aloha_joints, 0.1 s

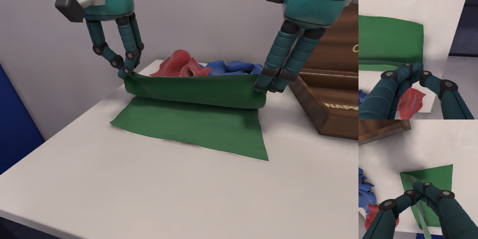R joints 112 47 -103 104 94 -56 -91, 473 -50 90, 20 12 -97, -97 18 -18, 0, tips 0 -1 145, 12 -2 145, -12 6 149. L joints 109 65 -106 109 -89 60 154, 486 205 88, 21 0 -98, 1 100 0, 0, tips 0 -1 143, 12 0 145, -12 -1 147. Torso joints 481. Base. Head 14 34. Camera 194 22 194, 80 20 -57, 25 -97 0
[1.899, 1.138, -1.847, 1.899, -1.549, 1.044, 2.686, 0.00, 0.000, -0.001, 0.143, 0.012, 0.000, 0.145, -0.012, -0.001, 0.147, 1.951, 0.816, -1.790, 1.824, 1.634, -0.977, -1.588, 0.00, 0.000, -0.001, 0.145, 0.012, -0.002, 0.145, -0.012, 0.006, 0.149, 0.481, 0.000, 0.000, 0.000, 0.248, 0.601]

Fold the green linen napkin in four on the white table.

[1.883, 1.146, -1.857, 1.941, -1.587, 1.029, 2.728, 0.00, 0.000, -0.018, 0.132, 0.012, 0.016, 0.137, -0.012, 0.018, 0.137, 1.937, 0.824, -1.800, 1.875, 1.591, -0.954, -1.542, 0.00, 0.000, 0.021, 0.130, 0.012, -0.017, 0.137, -0.012, -0.018, 0.136, 0.481, 0.000, 0.000, 0.000, 0.248, 0.599]
